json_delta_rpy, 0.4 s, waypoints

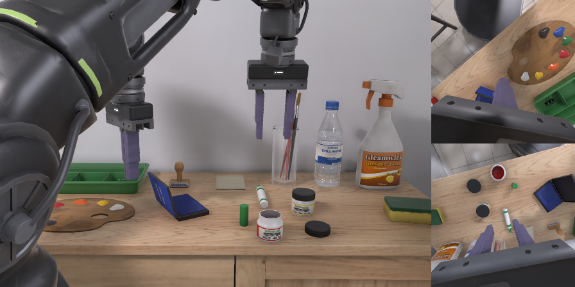R 660 8 178, 12 12 -98, -71 71 0, 45. L 429 181 103, 0 0 -100, 10 99 0, 0. Camera 27 -465 350, 68 69 -24, 71 -70 0

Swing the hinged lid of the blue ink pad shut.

{"right": {"position": {"x": 22.0, "y": 26.8, "z": -50.9}, "rotation": {"roll": 3.6, "pitch": -3.4, "yaw": -0.1}}, "left": {"position": {"x": 24.0, "y": -0.5, "z": -38.9}, "rotation": {"roll": 0.0, "pitch": -0.1, "yaw": 0.0}}}
